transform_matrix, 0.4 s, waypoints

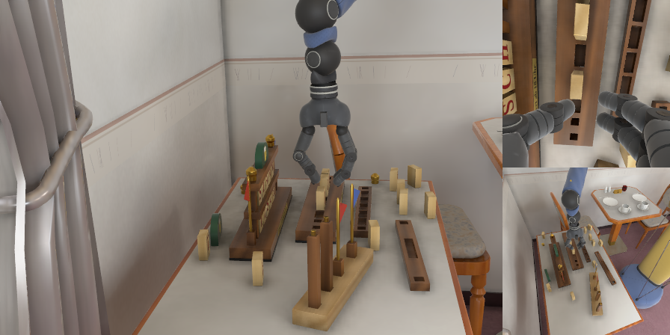R 670 -430 113, -2 2 -100, -96 28 2, 28, tips 0 -26 176, 15 24 178, -15 25 178. Base. Camera 979 854 541, -10 -95 -29, -99 12 -5
matrix: -0.283 -0.959 -0.020 0.670 -0.959 0.282 0.016 -0.430 -0.010 0.023 -1.000 0.113; gripper: 0.028; thumb: 0.000 -0.026 0.176; index: 0.015 0.024 0.178; middle: -0.015 0.025 0.178
base: 0.000 0.000 0.000

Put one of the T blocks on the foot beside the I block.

matrix: -0.178 -0.984 -0.018 0.614 -0.984 0.178 -0.001 -0.274 0.005 0.018 -1.000 0.099
